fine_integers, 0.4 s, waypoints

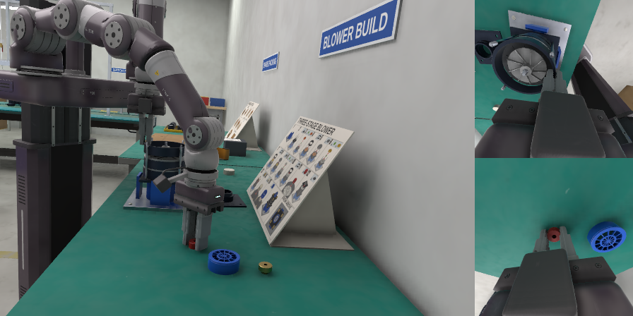R 585 -181 14, 0 -1 -100, 99 -13 0, 25. L 290 -33 170, 0 0 -100, -81 -58 0, 5. Base. Camera 989 -755 326, -48 86 -18, 86 50 9
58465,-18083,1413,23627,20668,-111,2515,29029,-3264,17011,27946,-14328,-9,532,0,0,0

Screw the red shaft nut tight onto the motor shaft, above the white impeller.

58496,-18132,1454,23643,20678,-123,0,29051,-3195,16303,27947,-14324,34,39,0,4,-2
